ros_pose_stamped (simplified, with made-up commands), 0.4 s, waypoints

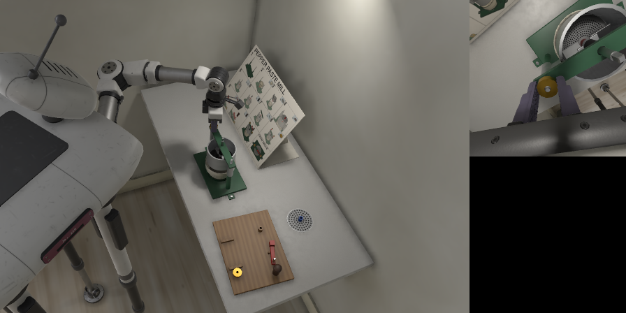R 670 -131 185, 0 0 -100, -83 -56 0, 27. Camera -199 -634 1304, 56 26 -79, 52 -85 9
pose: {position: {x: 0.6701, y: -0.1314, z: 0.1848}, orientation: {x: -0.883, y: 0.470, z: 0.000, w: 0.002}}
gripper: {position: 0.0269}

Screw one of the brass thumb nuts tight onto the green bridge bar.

pose: {position: {x: 0.6702, y: -0.1315, z: 0.1837}, orientation: {x: -0.880, y: 0.475, z: 0.001, w: 0.002}}
gripper: {position: 0.0419}
